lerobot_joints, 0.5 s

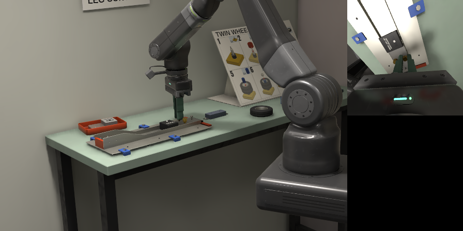R joints 13 42 86 0 52 120, 534 -179 41, -1 0 -100, 73 -68 0, 11. Torso joints 441. Camera -296 1410 535, 45 -85 -27, -89 -46 -5
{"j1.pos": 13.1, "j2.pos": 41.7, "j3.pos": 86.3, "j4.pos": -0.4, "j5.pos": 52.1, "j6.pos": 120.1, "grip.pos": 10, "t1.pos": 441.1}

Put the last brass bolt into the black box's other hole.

{"j1.pos": 13.2, "j2.pos": 42.0, "j3.pos": 86.1, "j4.pos": -0.1, "j5.pos": 52.3, "j6.pos": 165.7, "grip.pos": 19, "t1.pos": 441.0}
